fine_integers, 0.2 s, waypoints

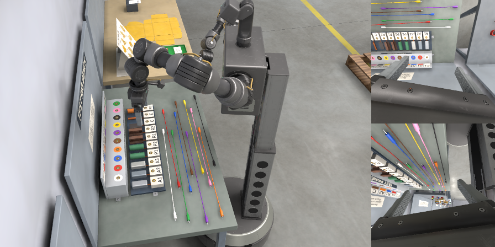R 245 -300 191, 7 73 -68, -96 -14 -25, 110. L 453 358 566, 0 0 -100, 0 100 0, 110. Base. Camera 166 1402 1494, 8 -73 -68, -100 -9 -2
24526,-30000,19111,-18890,14641,5494,11000,45273,35759,56554,13,-31405,6,11000,0,0,0

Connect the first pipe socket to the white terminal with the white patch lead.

25048,-26674,16536,-21961,9966,4377,11000,45314,35796,56529,19,-31399,10,11000,-4,0,6
